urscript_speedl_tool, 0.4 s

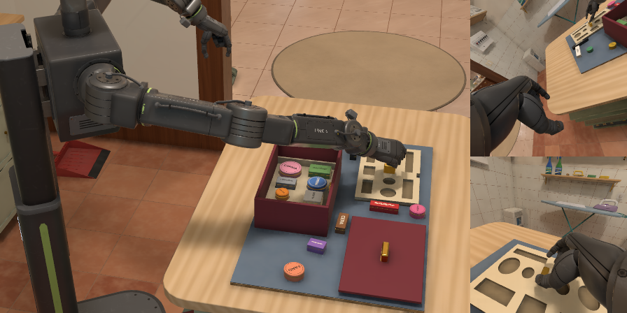R 386 1109 1700, 23 80 55, 97 -14 -21, 24, tips 13 14 104, 13 65 105, 5 36 63, -9 34 56, -18 33 50. L -68 969 2039, 0 100 0, -99 0 -12, 32, tips 13 -8 104, 12 -70 106, 5 -37 62, -9 -34 55, -18 -33 50. Base. Camera 1180, -1 54 84, 100 2 0

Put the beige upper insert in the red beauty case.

speedl(in_tool([-0.001, 0.000, 0.002, 0.00, 0.00, 0.00]), a=5) # right
rq_move(178) # right
set_thumb([0.000, 0.000, 0.000]) # right
set_index([0.000, 0.000, 0.000]) # right
set_middle([0.000, 0.000, 0.000]) # right
set_ring([0.000, 0.000, 0.000]) # right
set_little([0.000, 0.000, 0.000]) # right
speedl(in_tool([0.000, 0.000, 0.000, 0.00, 0.00, 0.00]), a=5) # left
rq_move(153) # left
set_thumb([0.000, 0.000, 0.000]) # left
set_index([0.000, 0.000, 0.000]) # left
set_middle([0.000, 0.000, 0.000]) # left
set_ring([0.000, 0.000, 0.000]) # left
set_little([0.000, 0.000, 0.000]) # left
set_base([0.000, 0.000, 0.000])
